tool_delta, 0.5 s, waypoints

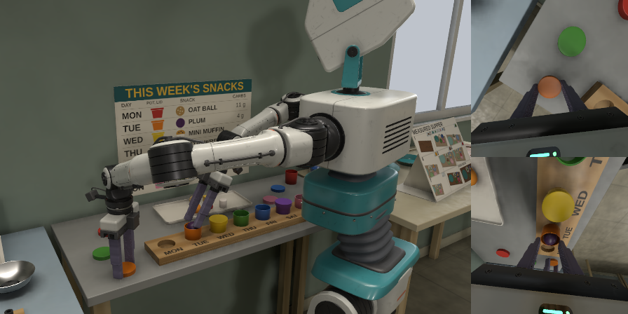R -115 555 1135, -40 88 -27, 55 0 -83, 46. L -286 619 975, 1 100 0, 20 0 98, 58. Base. Camera 633, 1 30 95, 100 -2 0

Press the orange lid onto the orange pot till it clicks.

R502496494501500500503 L498500492500501500490 B500500500
